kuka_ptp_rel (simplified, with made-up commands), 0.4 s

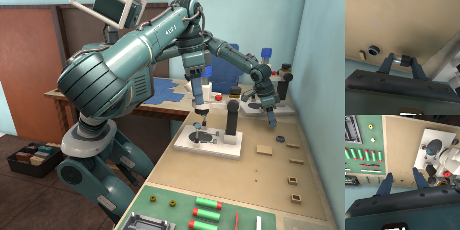R joints 133 64 -94 125 118 -102 56, 330 -245 254, 17 2 -98, -13 99 0, 54. L joints 105 9 -124 63 105 -55 44, 640 66 40, 34 -5 -94, 12 99 -1, 47. Torso joints 262. Base. Camera 325 -852 472, -9 91 -41, 100 10 -1

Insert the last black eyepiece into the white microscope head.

R: PTP_REL {A1 0.09, A2 -0.09, A3 0.06, A4 -0.11, A5 0.11, A6 -0.09, A7 0.01}
L: PTP_REL {A1 1.03, A2 -3.65, A3 -0.62, A4 0.81, A5 -4.35, A6 -8.88, A7 33.34}
L: GRIP(43.3)
SET_torso({t1 -0.8})
